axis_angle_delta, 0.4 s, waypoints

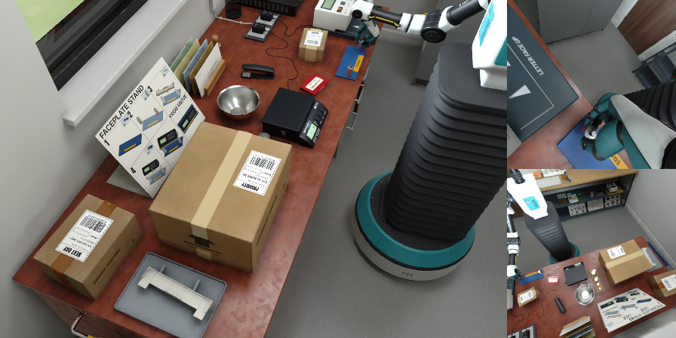R 420 -445 47, 33 6 -94, -93 -18 -33, 19, tips 15 25 124, 24 59 125, 4 59 125, -10 43 56, -22 41 51. Base. Camera 443 1312 1284, 17 -59 -79, -97 -26 -1

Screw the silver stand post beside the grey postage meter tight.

position: 0.2 0.1 0.1; rotation: 0.70 -0.38 0.60 0.8; gripper: 2.2; thumb: 0.0 -0.3 0.0; index: 0.0 0.2 0.0; middle: 0.0 0.2 0.0; ring: 0.0 -0.1 0.0; little: 0.1 -0.1 0.1
base: 0.0 0.0 0.0
